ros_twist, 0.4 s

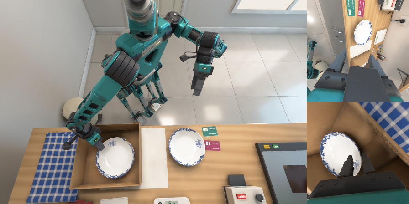R 249 -532 78, 33 -12 -94, -93 -19 -31, 30. L 423 -50 248, 36 -53 -77, 43 -63 64, 70. Camera 492 -421 805, -27 31 -91, 72 69 2

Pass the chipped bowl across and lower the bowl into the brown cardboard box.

right_twist: {linear: {x: -0.015, y: 0.018, z: 0.208}, angular: {x: -0.01, y: 0.00, z: 0.00}}
right_gripper: {position: 0.070}
left_twist: {linear: {x: 0.000, y: 0.000, z: 0.000}, angular: {x: 0.00, y: 0.00, z: 0.00}}
left_gripper: {position: 0.070}
